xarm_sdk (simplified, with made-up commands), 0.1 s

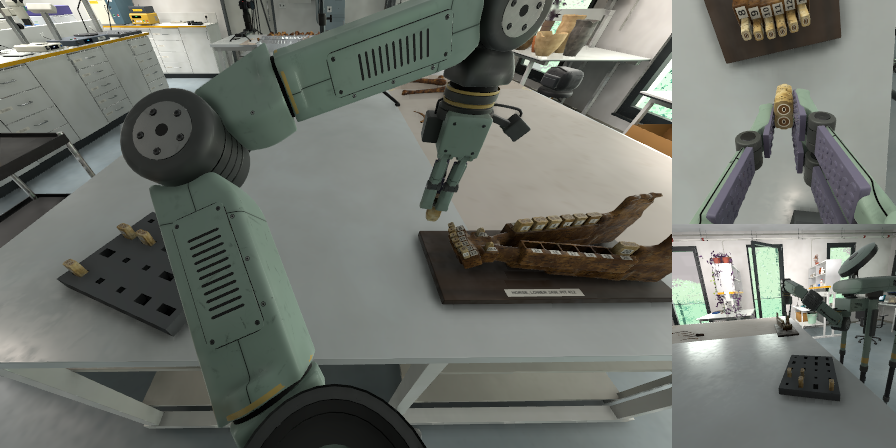R 585 -176 193, 0 1 -100, -98 21 1, 14. Base. Head -1 43. Camera 239 -1 451, 73 -1 -68, -1 -100 0
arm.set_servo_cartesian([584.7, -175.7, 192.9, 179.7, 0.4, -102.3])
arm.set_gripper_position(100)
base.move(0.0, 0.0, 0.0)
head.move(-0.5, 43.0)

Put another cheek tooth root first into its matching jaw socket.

arm.set_servo_cartesian([577.2, -234.0, 194.7, 179.8, -0.1, -101.3])
arm.set_gripper_position(64)
base.move(-0.1, 0.0, 0.0)
